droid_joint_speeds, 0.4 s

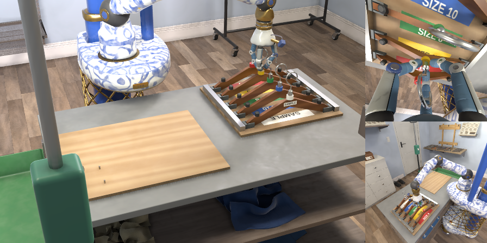R joints -31 58 56 81 -50 67 -166, 308 485 124, 0 -1 -100, -19 -98 1, 20, tips 0 -18 146, 15 9 146, -16 9 146. Torso joints 480. Base. Camera 1873 -360 921, -82 28 -51, 33 94 -2

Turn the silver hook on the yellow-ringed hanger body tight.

[0.02, 0.00, 0.01, 0.02, 0.00, -0.02, -0.04, 0.91, 0.000, 0.009, 0.000, -0.008, -0.005, 0.000, 0.009, -0.004, 0.000, 0.000, 0.000, 0.000, 0.000]
